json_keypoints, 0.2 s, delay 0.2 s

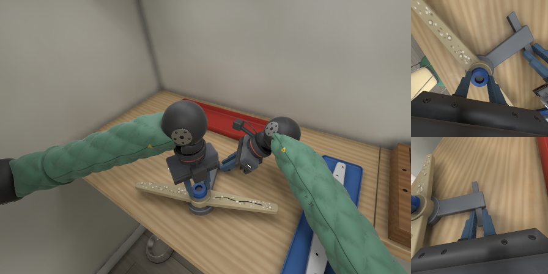R 766 52 18, -18 69 -70, 97 26 0, 14. L 627 61 69, 0 0 -100, 80 -60 0, 35. Camera 388 -148 499, 63 44 -64, 50 -86 -10
{"right": {"points": [788.1, -30.6, 102.0, 749.6, 47.9, 18.0, 782.7, 56.8, 18.1]}, "left": {"points": [626.9, 61.1, 188.7, 649.3, 44.1, 68.8, 605.0, 77.3, 68.6]}}

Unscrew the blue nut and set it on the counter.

{"right": {"points": [788.0, -31.0, 102.1, 756.5, 49.7, 18.5, 775.9, 54.8, 18.5]}, "left": {"points": [626.7, 61.0, 188.5, 661.6, 55.1, 68.6, 592.3, 66.8, 68.4]}}
